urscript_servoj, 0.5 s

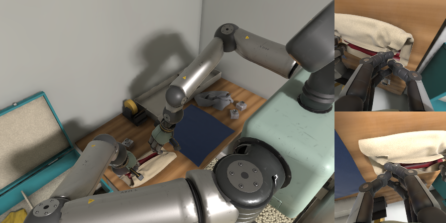R joints 97 2 -116 98 -55 -12 97, 500 85 50, 26 16 -95, 1 99 17, 0, tips 0 -6 145, 23 -4 144, 0 10 149, -23 -4 144. L joints 95 62 -116 116 -47 -9 51, 506 239 51, 25 -27 -93, 1 96 -28, 0, tips 0 3 143, 23 -1 145, 0 -12 148, -23 -1 145. Torso joints 709. Base. Camera -5 495 886, 53 -50 -69, -70 -71 -3
servoj([1.7005, 0.0328, -2.0304, 1.7152, -0.9618, -0.2136, 1.6920]) # right
rq_move(255) # right
set_thumb([0.000, -0.006, 0.145]) # right
set_index([0.023, -0.004, 0.144]) # right
set_middle([0.000, 0.010, 0.149]) # right
set_ring([-0.023, -0.004, 0.144]) # right
servoj([1.6498, 1.0739, -2.0290, 2.0265, -0.8176, -0.1602, 0.8883]) # left
rq_move(255) # left
set_thumb([0.000, 0.003, 0.143]) # left
set_index([0.023, -0.001, 0.145]) # left
set_middle([0.000, -0.012, 0.148]) # left
set_ring([-0.023, -0.001, 0.145]) # left
set_torso([0.709])
set_base([0.000, 0.000, 0.0000])

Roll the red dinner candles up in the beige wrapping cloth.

servoj([1.6991, 0.0357, -2.0263, 1.7393, -0.9701, -0.2270, 1.7102]) # right
set_thumb([0.000, 0.004, 0.141]) # right
set_index([0.023, -0.004, 0.145]) # right
set_middle([0.000, -0.003, 0.144]) # right
servoj([1.6484, 1.0908, -2.0290, 2.0505, -0.8207, -0.1707, 0.8892]) # left
set_thumb([0.000, -0.003, 0.140]) # left
set_middle([0.000, -0.002, 0.144]) # left
set_ring([-0.023, 0.000, 0.145]) # left
set_base([0.000, 0.000, -0.0001])
